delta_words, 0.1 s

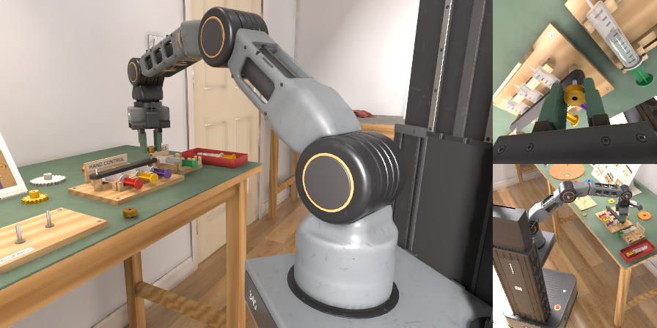R -249 174 880, 0 100 1, 88 0 47, 25. Base. Camera 259, 0 24 97, 100 -1 0

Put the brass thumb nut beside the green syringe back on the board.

R down 1 tipaway 0 close 9 B500500500
